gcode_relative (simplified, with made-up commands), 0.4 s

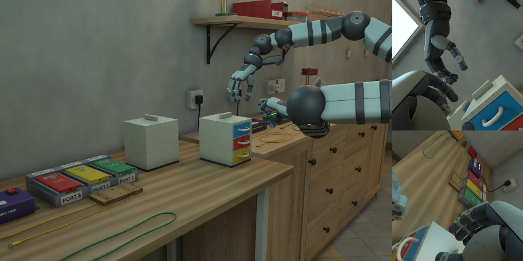R 640 -129 233, 0 -1 -100, 52 86 -1, 29, tips 12 19 104, 18 60 105, 3 60 105, -10 60 102. L 562 -104 176, 71 -24 -66, -66 8 -74, 21, tips 14 -15 91, 14 -61 92, 5 -36 62, -8 -34 55. Base. Camera 246 1009 399, 44 -87 -23, -89 -45 0

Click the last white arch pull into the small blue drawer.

T1 G91 G1 X-0.2 Y0.0 Z0.8 A0.0 B0.0 C0.0 S30.0
T2 G91 G1 X-1.0 Y0.2 Z0.5 A0.0 B0.0 C0.0 S25.9
T2 M100 (thumb) 0.2 -1.1 -0.7
